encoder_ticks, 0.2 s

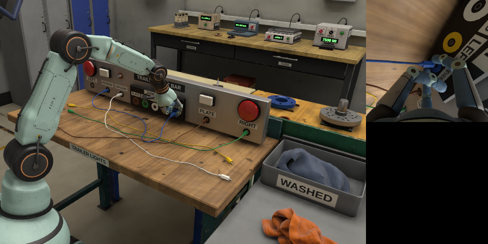R joints 14 11 94 15 36 -21, 583 -113 914, 47 -1 -88, 88 -4 47, 30, tips 0 28 99, 18 10 147, -18 10 146. Torso joints 93. Base. Camera -488 -884 1485, 76 50 -42, 57 -82 4
2210,2174,3122,2221,2455,1807,30,0,28,99,18,10,147,-18,10,146,93,0,0,2048

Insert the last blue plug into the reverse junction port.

2219,2155,3162,2245,2437,1760,30,0,27,100,18,10,147,-18,10,147,93,0,0,2048
